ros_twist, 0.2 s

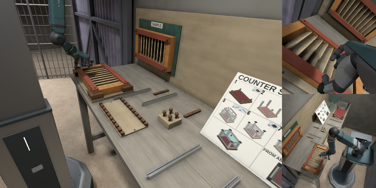R 97 -394 105, 12 -4 -99, -11 -99 3, 28, tips 16 18 106, 17 77 107, 6 44 74. Base. Camera -881 -66 482, 67 -55 -49, -62 -79 3

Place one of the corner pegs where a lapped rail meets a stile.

twist: {linear: {x: -0.001, y: 0.001, z: 0.045}, angular: {x: 0.00, y: 0.00, z: 0.00}}
gripper: {position: 0.028}
thumb: {thumb_x: 0.000, thumb_y: 0.000, thumb_z: 0.000}
index: {index_x: 0.000, index_y: 0.000, index_z: 0.000}
middle: {middle_x: 0.000, middle_y: 0.000, middle_z: 0.000}
cmd_vel: {linear: {x: 0.000, y: 0.000}, angular: {z: 0.00}}
